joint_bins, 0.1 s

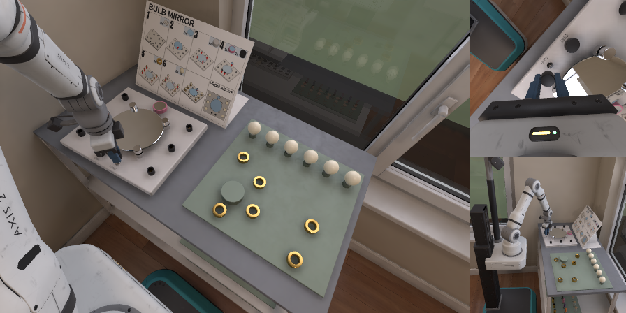R joints -50 34 117 -1 29 86, 362 356 81, 1 0 -100, 59 81 0, 27. Torso joints 480. Base. Camera 205 -106 671, 50 26 -82, 56 -82 8

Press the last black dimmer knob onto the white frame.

127 130 128 128 127 129 0 128 128 128 128
